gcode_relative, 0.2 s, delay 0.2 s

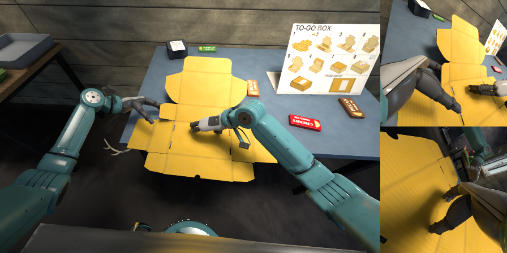R 499 -38 817, 36 1 -93, 3 100 2, 81, tips 15 -1 124, 21 95 125, 4 95 125. L 536 165 868, -28 -87 -41, -93 14 34, 96, tips 15 12 123, 21 -106 124, 4 -107 125. Base. Head 4 54. Camera 150 5 1325, 59 4 -81, 7 -100 0

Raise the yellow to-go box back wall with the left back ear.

T1 G91 G1 X0.0 Y0.0 Z0.0 A0.0 B0.0 C0.0 S66.3
T2 G91 G1 X-11.1 Y-22.8 Z3.5 A0.3 B-0.1 C0.6 S96.0
